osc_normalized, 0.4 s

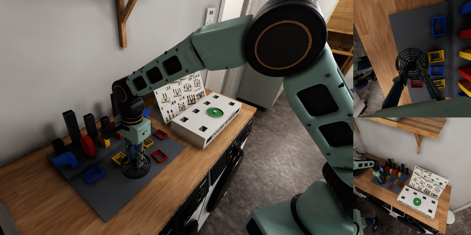R 389 421 101, 1 -1 -100, 77 64 0, 26. Base. Camera -52 450 604, 76 -29 -58, -29 -95 9

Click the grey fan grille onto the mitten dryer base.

[0.295, -0.516, 0.090, -0.020, -0.015, -0.021, 1.00, 0.000, 0.000, 0.000]
